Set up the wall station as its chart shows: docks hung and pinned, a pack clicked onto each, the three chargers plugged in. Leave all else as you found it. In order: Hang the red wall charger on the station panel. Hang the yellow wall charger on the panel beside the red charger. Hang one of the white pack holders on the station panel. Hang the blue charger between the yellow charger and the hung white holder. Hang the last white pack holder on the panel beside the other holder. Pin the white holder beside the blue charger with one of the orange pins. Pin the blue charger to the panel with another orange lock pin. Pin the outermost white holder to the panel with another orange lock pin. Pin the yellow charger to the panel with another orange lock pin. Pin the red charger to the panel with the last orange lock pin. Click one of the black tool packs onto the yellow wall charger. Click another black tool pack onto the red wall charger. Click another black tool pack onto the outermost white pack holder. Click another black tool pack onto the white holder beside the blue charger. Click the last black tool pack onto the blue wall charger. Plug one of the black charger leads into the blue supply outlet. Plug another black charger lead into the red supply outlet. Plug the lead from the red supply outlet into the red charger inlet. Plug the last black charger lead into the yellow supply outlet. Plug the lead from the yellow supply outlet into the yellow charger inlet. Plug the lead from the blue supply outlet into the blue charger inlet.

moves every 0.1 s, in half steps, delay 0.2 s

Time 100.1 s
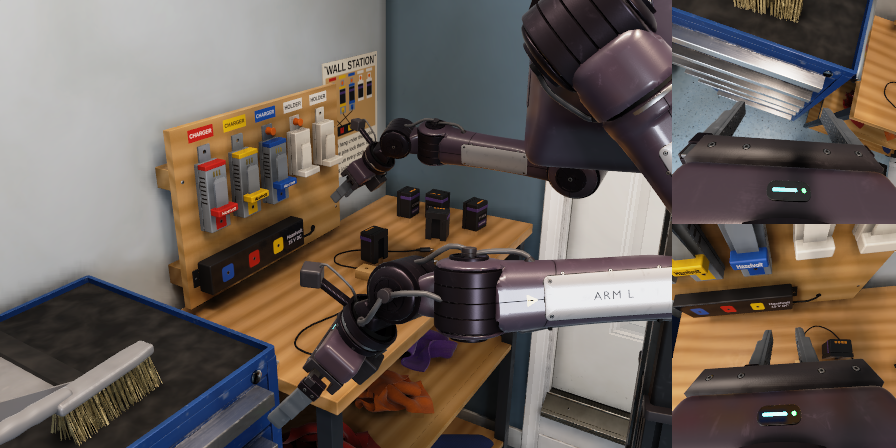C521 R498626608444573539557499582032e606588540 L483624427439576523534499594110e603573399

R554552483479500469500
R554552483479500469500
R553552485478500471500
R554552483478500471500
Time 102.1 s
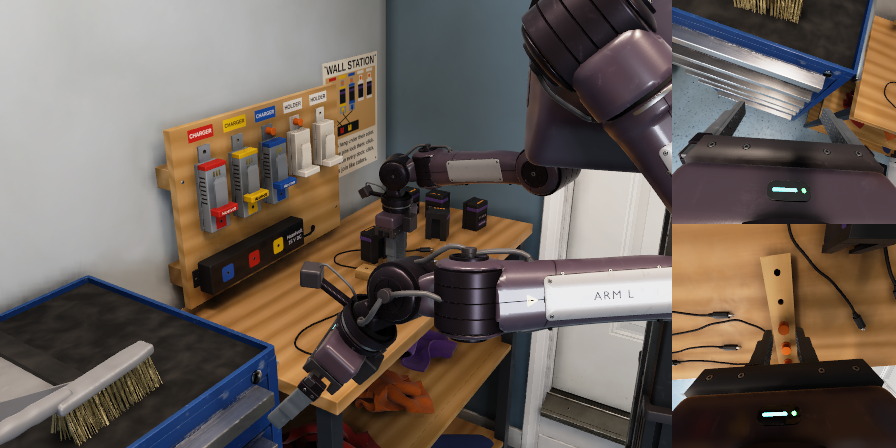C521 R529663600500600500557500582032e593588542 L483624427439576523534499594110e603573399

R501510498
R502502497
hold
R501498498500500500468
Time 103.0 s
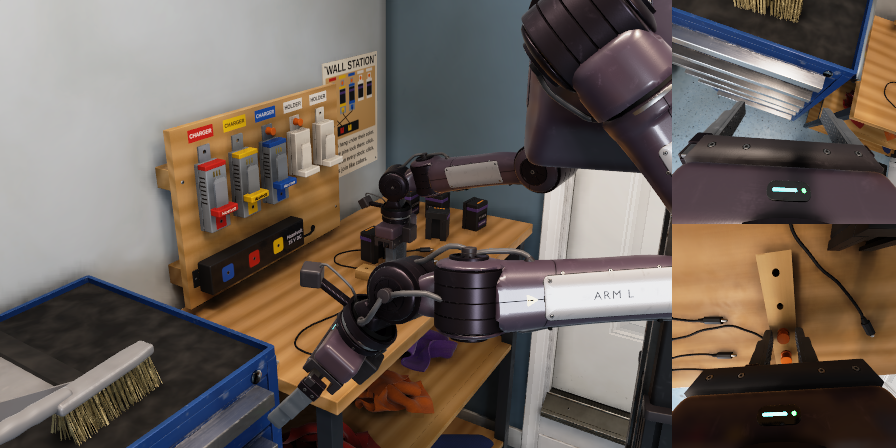C521 R529668600500600500557500582025e593587545 L483624427439576523534499594110e603573399

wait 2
R501494498
R501490498
R501480498
R503470499
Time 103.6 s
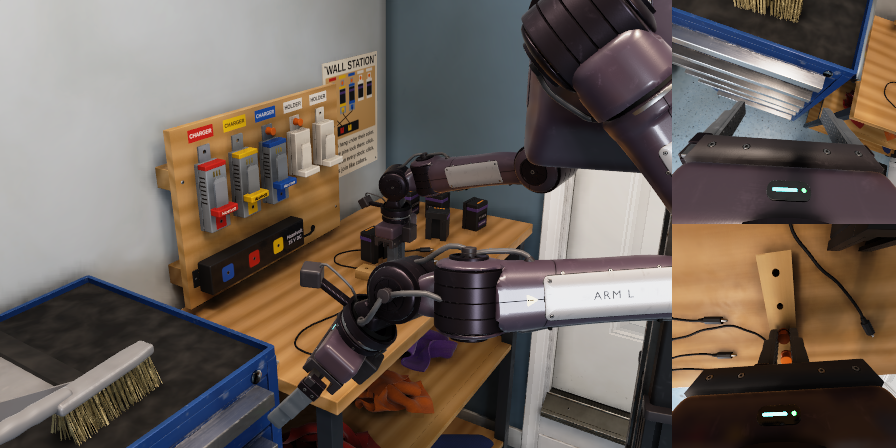C521 R529668600500600500557500582016e593587544 L483624427439576523534499594110e603573399

R502456501
R498442503501500503500
R488432516507500511500
R479430532516500521500
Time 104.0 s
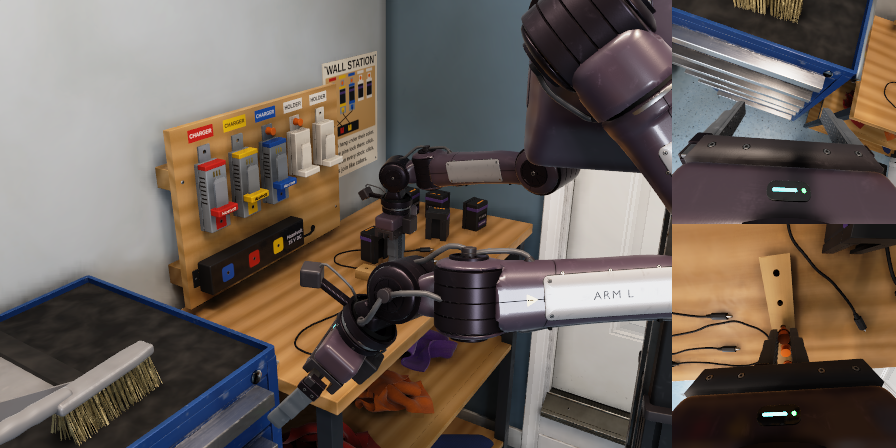C521 R529662600500600500557500582016e593588542 L483624427439576523534499594110e603573399

R475430543519500527500
R471428550521500531500
R471428550521500531500
R469426549521500531500
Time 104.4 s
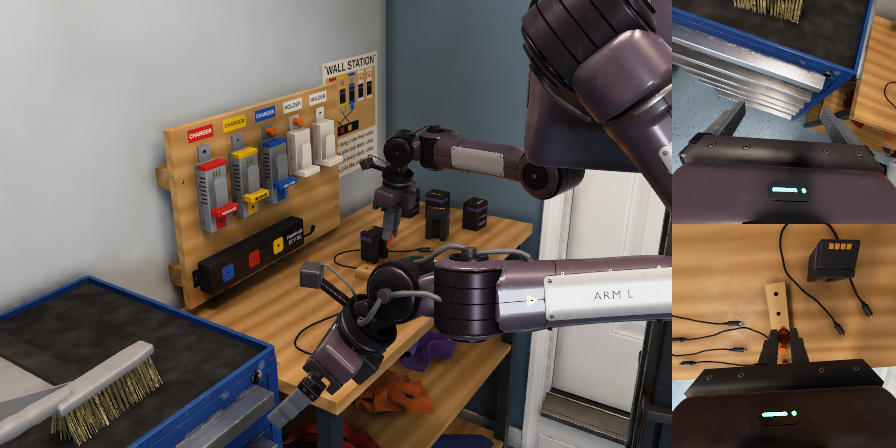C521 R524647607486599510557500582016e593588538 L483624426439576523534499594110e603573399

R469426549522500534500
R470426547523500532500
R472426548521500531500
R472424548521500531500
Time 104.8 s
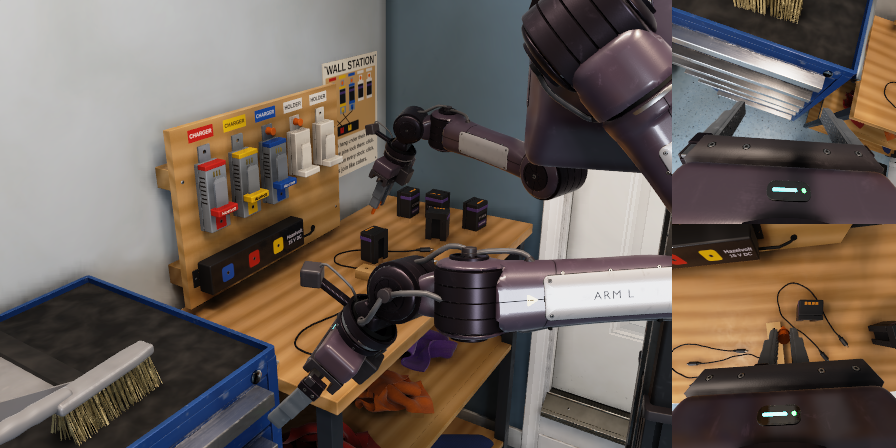C521 R517631618463589525557500582016e594589537 L483624427439576523534499594110e603573399

R472424548523500532500
R472422548523500532500
R473422547521500531500
R473422547521500531500
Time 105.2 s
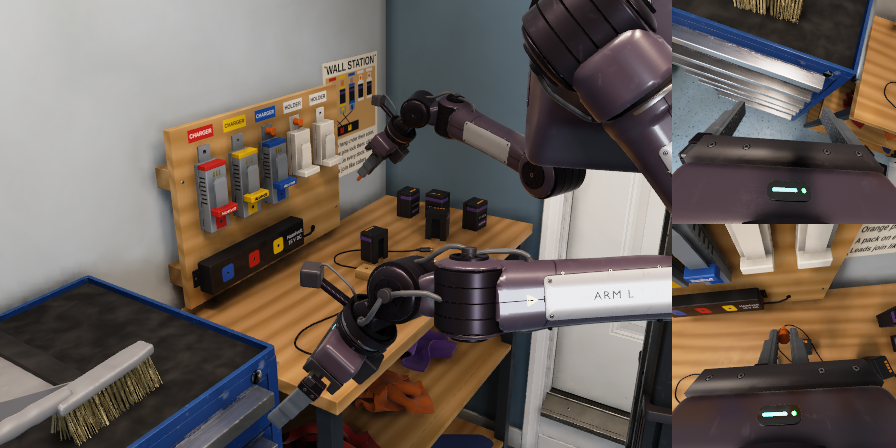C521 R511614629444573539557500582016e594588539 L483624427439576523534499594110e603573399

R475422546523500532500
R475424546523500532500
R474436545523500532500
R476452544521500531500
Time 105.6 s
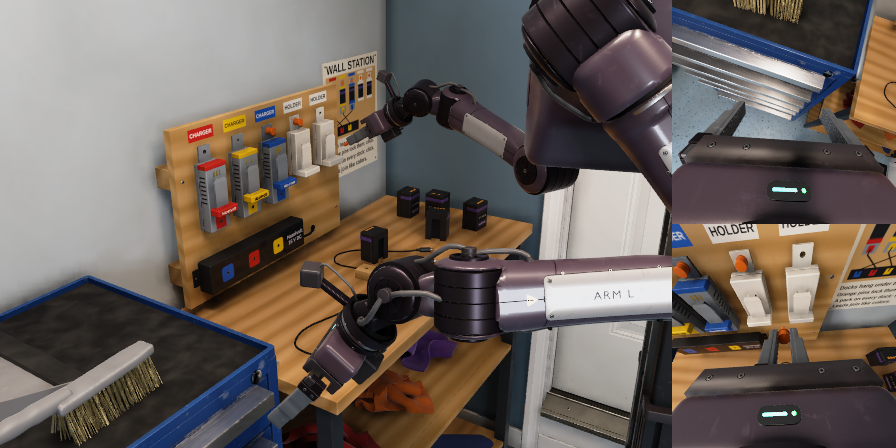C521 R504597640429550549557500582016e592588542 L483624427439576523534499594110e603573399

R476472544520500533500
R477490542521500531500
R480502537521502528500
R485506530516502524500
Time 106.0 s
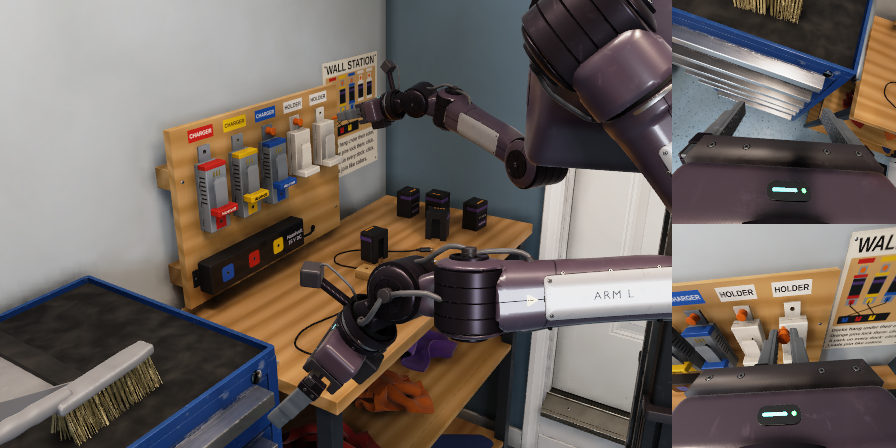C521 R498587650420524555556500583016e588586546 L483624427439576523534499594110e603573399

R492504518511500516500
R497500510507500509500
R499498502502500504500
hold
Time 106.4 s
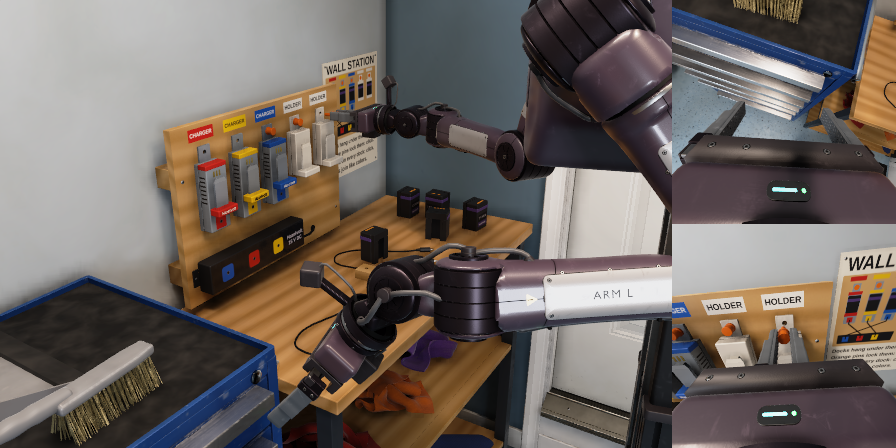C521 R494588658418502557557500582016e585584550 L483624427439576523534499594110e604573399

hold
hold
hold
R496498502
R491498504
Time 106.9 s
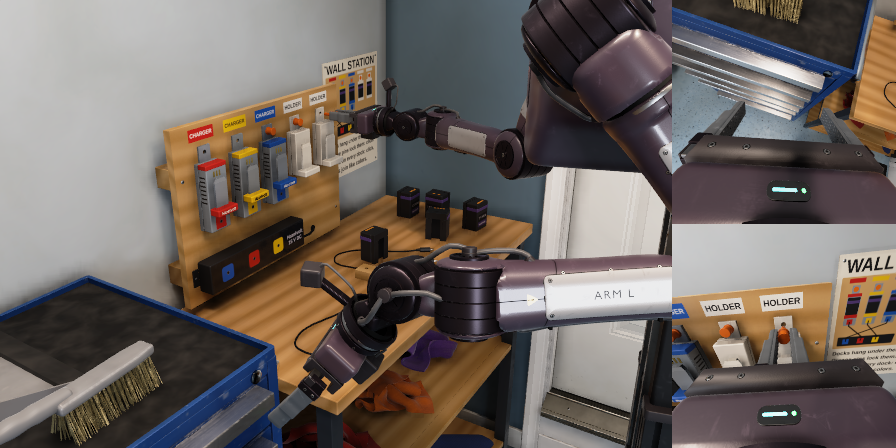C521 R494588658418500557557500582016e584584551 L483624427439576523534499594110e604573399

R487498506
R483498509
R482498510
R481496512
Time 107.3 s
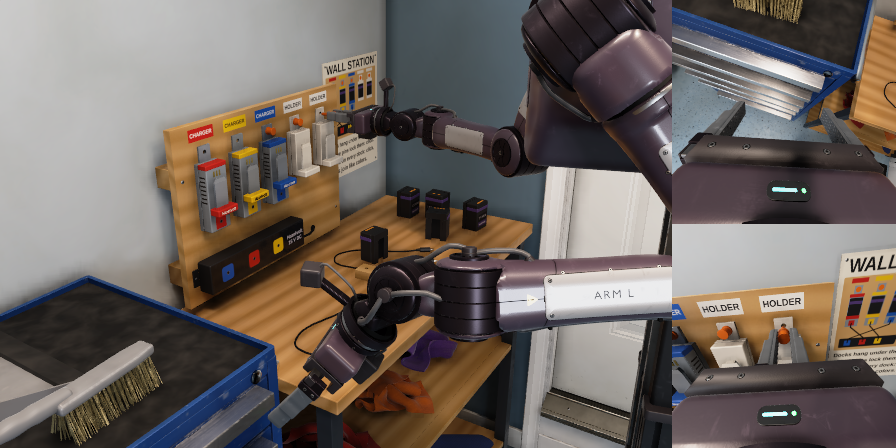C521 R492588660418500557557500582016e583583552 L483624427439576523534499594110e604573399

R480496511
R478498515
R480498514
R480498514
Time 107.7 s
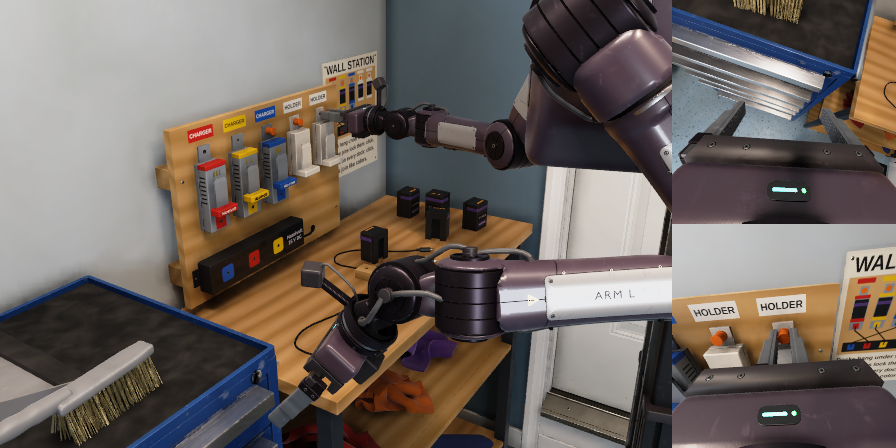C521 R488588662418500557557500582016e580581556 L484623427439576523534499594110e604573399

R485498510
hold
hold
R491498507
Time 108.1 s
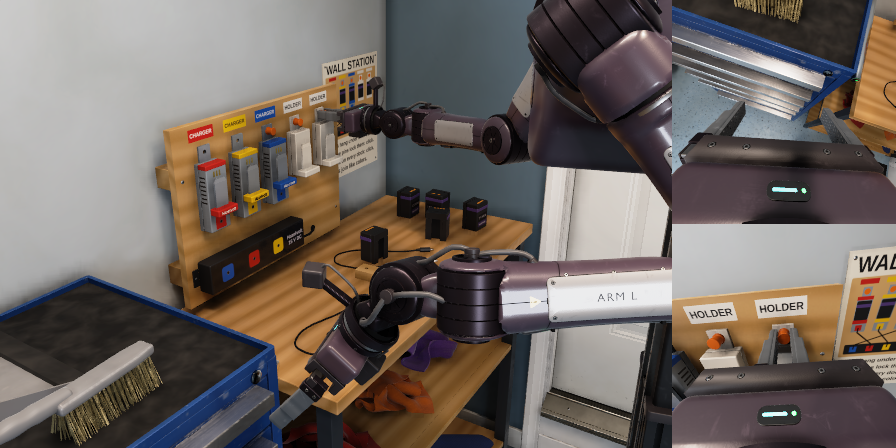C521 R487588663418500557557500582016e579579558 L484623426439576523534499594110e603573399

R496498502
R501498498
R505498496
hold
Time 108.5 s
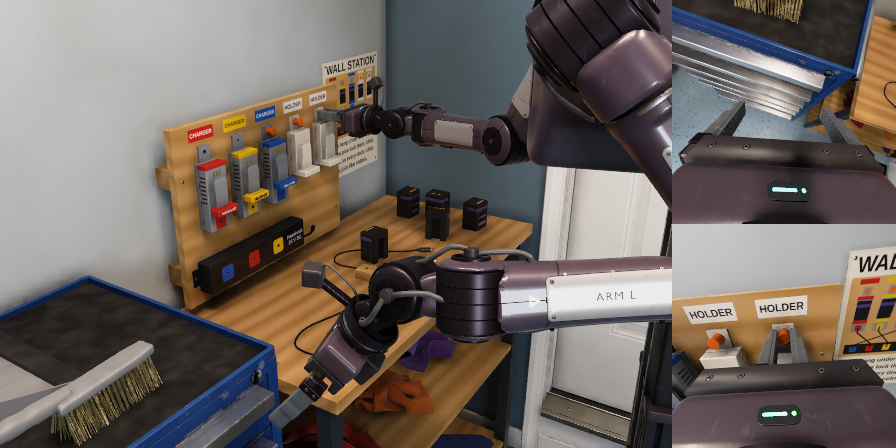C521 R487588663418500557557500582016e579579558 L484623426439576523534499594110e603573399

R503498495
hold
hold
R503498495500498500516
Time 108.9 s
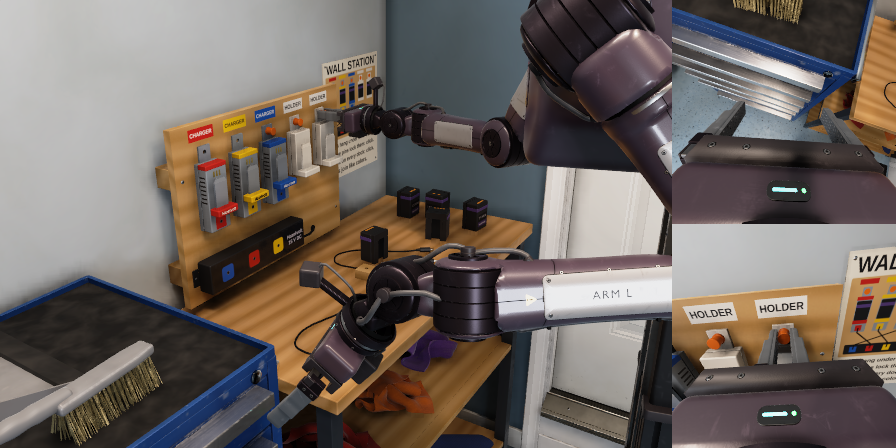C521 R487588663418500557557500582016e579580557 L483624427439576523534499594110e603573399

hold
R505498496500500500500
hold
hold
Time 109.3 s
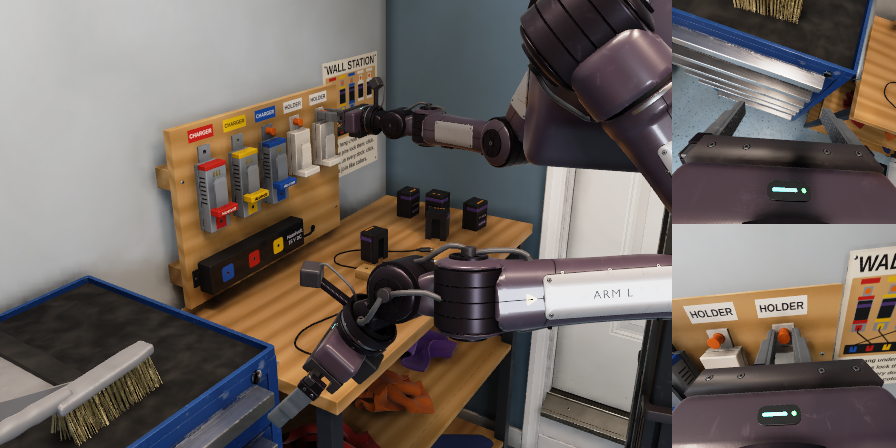C521 R487588663417500556556500583029e580580557 L483624427439576523534499594110e604573399

hold
hold
R514498488
R530498476
R543506463499498495500
